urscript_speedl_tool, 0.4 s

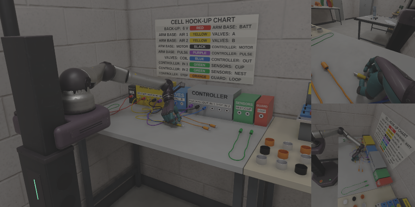R 102 496 1234, 44 87 -22, -45 0 -89, 13, tips 17 27 107, 17 67 108, 7 43 74, -10 41 66, -22 39 60. Base. Camera 509, -1 29 96, 100 4 0

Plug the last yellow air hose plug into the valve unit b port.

speedl(in_tool([-0.015, -0.001, 0.028, -0.04, -0.02, 0.07]), a=5)
rq_move(244)
set_thumb([0.000, 0.006, -0.001])
set_index([0.003, -0.016, 0.000])
set_middle([0.000, 0.000, 0.000])
set_ring([0.000, 0.000, 0.000])
set_little([0.000, 0.000, 0.000])
set_base([0.000, 0.000, 0.000])
